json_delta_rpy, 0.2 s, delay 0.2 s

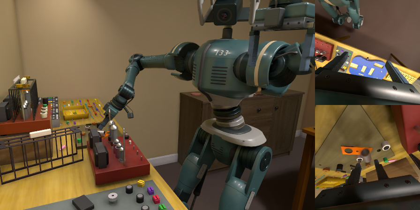R 411 -386 62, 45 -35 -82, 62 79 0, 39. L 252 332 408, 0 0 -100, 0 100 0, 110. Base. Camera 767 612 437, -54 -80 -25, -83 56 2

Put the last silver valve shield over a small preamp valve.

{"right": {"position": {"x": -0.1, "y": 0.2, "z": -12.4}}}
